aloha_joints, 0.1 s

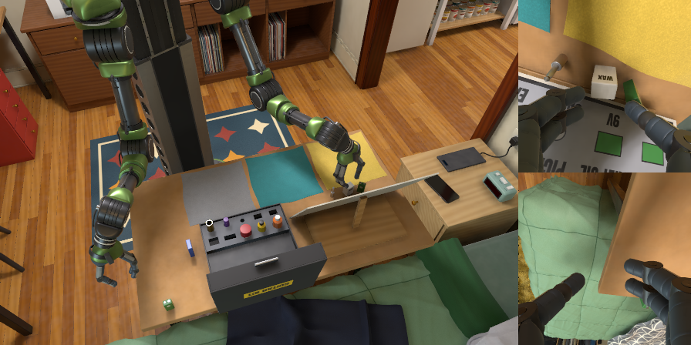R joints 35 12 102 -26 -78 -116, 521 -550 86, 31 -3 -95, 9 100 0, 41, tips 0 -30 146, 12 29 147, -12 29 147. L joints -2 27 79 -39 -86 -92, 709 263 78, 28 -3 -96, 11 99 0, 41, tips 0 30 145, 12 -29 147, -12 -29 147. Torso joints 619. Base. Camera 1204 -511 1198, -51 38 -77, 63 78 -4
[-0.037, 0.470, 1.371, -0.677, -1.502, -1.608, 0.33, 0.000, 0.030, 0.145, 0.012, -0.029, 0.147, -0.012, -0.029, 0.147, 0.608, 0.201, 1.777, -0.459, -1.363, -2.020, 0.33, 0.000, -0.030, 0.146, 0.012, 0.029, 0.147, -0.012, 0.029, 0.147, 0.619, 0.000, 0.000, 0.000]

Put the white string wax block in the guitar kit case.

[-0.036, 0.462, 1.355, -0.675, -1.479, -1.601, 0.32, 0.000, 0.029, 0.145, 0.012, -0.028, 0.147, -0.012, -0.028, 0.147, 0.608, 0.201, 1.777, -0.459, -1.363, -2.019, 0.33, 0.000, -0.029, 0.146, 0.012, 0.029, 0.147, -0.012, 0.029, 0.147, 0.619, 0.000, 0.000, 0.000]
